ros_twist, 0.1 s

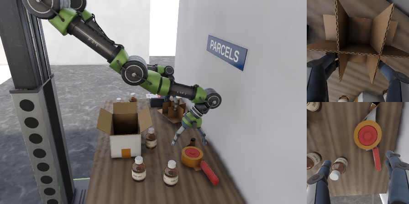R 624 -274 162, 0 0 -100, 100 0 0, 126, tips 0 -75 146, 12 74 147, -12 74 147. L 642 212 104, 0 0 -100, 37 -93 0, 70, tips 0 45 145, 12 -43 147, -12 -43 147. Base. Camera 340 -1038 744, 13 89 -43, 99 -13 3

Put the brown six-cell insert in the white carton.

right_twist: {linear: {x: 0.000, y: 0.000, z: 0.000}, angular: {x: 0.00, y: 0.00, z: 0.00}}
right_gripper: {position: 0.126}
right_thumb: {thumb_x: 0.000, thumb_y: 0.000, thumb_z: 0.000}
right_index: {index_x: 0.000, index_y: 0.000, index_z: 0.000}
right_middle: {middle_x: 0.000, middle_y: 0.000, middle_z: 0.000}
left_twist: {linear: {x: -0.068, y: -0.064, z: 0.209}, angular: {x: 0.00, y: 0.00, z: -0.05}}
left_gripper: {position: 0.055}
left_thumb: {thumb_x: 0.000, thumb_y: 0.000, thumb_z: 0.000}
left_index: {index_x: 0.000, index_y: 0.000, index_z: 0.000}
left_middle: {middle_x: 0.000, middle_y: 0.000, middle_z: 0.000}
cmd_vel: {linear: {x: 0.000, y: 0.000}, angular: {z: 0.00}}
